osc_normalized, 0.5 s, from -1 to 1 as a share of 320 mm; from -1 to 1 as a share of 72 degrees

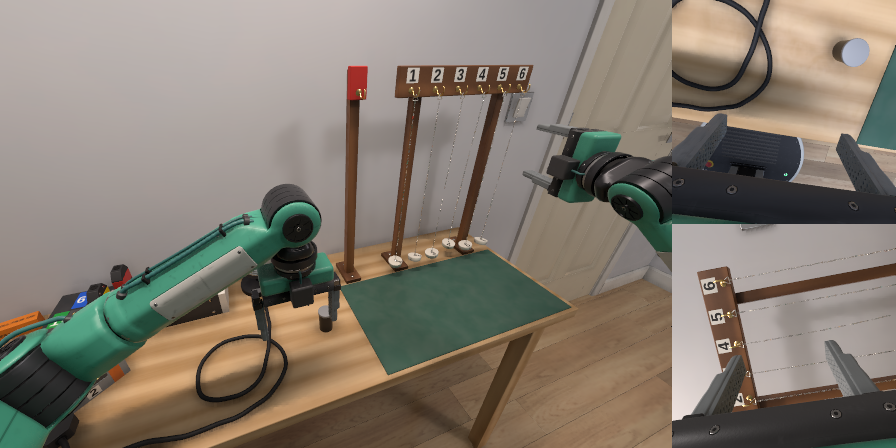R 526 -594 372, 98 -22 -2, -2 0 -100, 80. L 492 -96 132, 0 0 -100, 0 -100 0, 110. Camera 139 -34 525, 82 -30 -49, -34 -94 0

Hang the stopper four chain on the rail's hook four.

[-0.087, -0.016, -0.044, 0.000, 0.000, 0.000, -0.45, 0.000, -0.001, 0.000, 0.000, 0.000, 0.000, -1.00]
